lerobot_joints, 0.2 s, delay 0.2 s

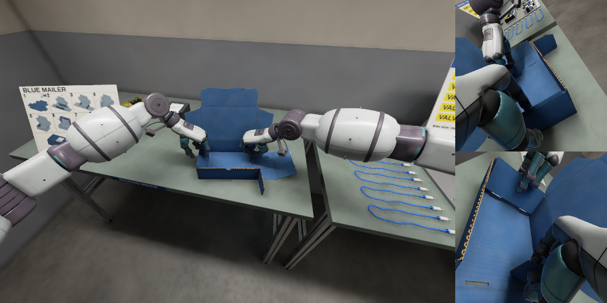R joints 101 49 -95 101 78 -35 -15, 749 -108 36, 21 0 -98, 41 91 9, 0, tips 23 45 132, 28 63 134, 9 57 76. L joints 82 43 -60 92 98 -71 -52, 712 124 68, 0 -5 -100, 0 100 -5, 18, tips 21 -32 153, 22 -87 155, 9 -53 91. Torso joints 470. Base. Camera 197 0 585, 72 0 -70, 0 -100 0
{"right_j1.pos": 101.3, "right_j2.pos": 48.8, "right_j3.pos": -94.6, "right_j4.pos": 101.0, "right_j5.pos": 77.8, "right_j6.pos": -34.7, "right_j7.pos": -14.5, "right_grip.pos": 0, "right_thumb_x.pos": 22.8, "right_thumb_y.pos": 44.6, "right_thumb_z.pos": 131.7, "right_index_x.pos": 28.2, "right_index_y.pos": 63.2, "right_index_z.pos": 133.7, "right_middle_x.pos": 8.5, "right_middle_y.pos": 57.0, "right_middle_z.pos": 75.9, "left_j1.pos": 81.8, "left_j2.pos": 43.3, "left_j3.pos": -60.1, "left_j4.pos": 92.4, "left_j5.pos": 97.6, "left_j6.pos": -70.9, "left_j7.pos": -51.9, "left_grip.pos": 15, "left_thumb_x.pos": 21.3, "left_thumb_y.pos": -32.1, "left_thumb_z.pos": 153.3, "left_index_x.pos": 22.3, "left_index_y.pos": -87.2, "left_index_z.pos": 155.2, "left_middle_x.pos": 8.8, "left_middle_y.pos": -53.4, "left_middle_z.pos": 91.4, "t1.pos": 470.1, "forward.pos": 0.0, "left.pos": 0.0, "turn_left.pos": 0.0}

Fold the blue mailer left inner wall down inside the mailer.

{"right_j1.pos": 100.1, "right_j2.pos": 48.1, "right_j3.pos": -95.0, "right_j4.pos": 99.5, "right_j5.pos": 78.5, "right_j6.pos": -33.5, "right_j7.pos": -16.0, "right_grip.pos": 0, "right_thumb_x.pos": 26.4, "right_thumb_y.pos": 63.7, "right_thumb_z.pos": 123.0, "right_index_x.pos": 31.9, "right_index_y.pos": 48.4, "right_index_z.pos": 124.8, "right_middle_x.pos": 8.7, "right_middle_y.pos": 55.5, "right_middle_z.pos": 78.4, "left_j1.pos": 86.6, "left_j2.pos": 41.5, "left_j3.pos": -65.9, "left_j4.pos": 91.8, "left_j5.pos": 90.7, "left_j6.pos": -75.2, "left_j7.pos": -46.8, "left_grip.pos": 4, "left_thumb_x.pos": 21.0, "left_thumb_y.pos": -31.6, "left_thumb_z.pos": 153.5, "left_index_x.pos": 22.7, "left_index_y.pos": -82.6, "left_index_z.pos": 154.8, "left_middle_x.pos": 8.8, "left_middle_y.pos": -53.5, "left_middle_z.pos": 92.3, "t1.pos": 468.0, "forward.pos": 0.0, "left.pos": 0.0, "turn_left.pos": 0.0}
